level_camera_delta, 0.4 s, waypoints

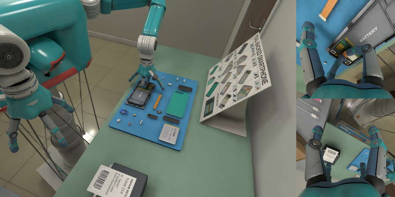R -230 368 256, 0 100 0, 59 0 81, 126, tips 0 -73 123, 72 0 123, 0 72 123, -72 0 123. L 25 560 656, 4 100 -2, -36 -1 -93, 9, tips 0 11 111, 86 0 116, 0 -11 111, -87 0 116. Camera 592, 4 70 71, 100 -6 0

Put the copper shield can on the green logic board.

L501505499501499500491t500497498i500500500m500504498r500500500
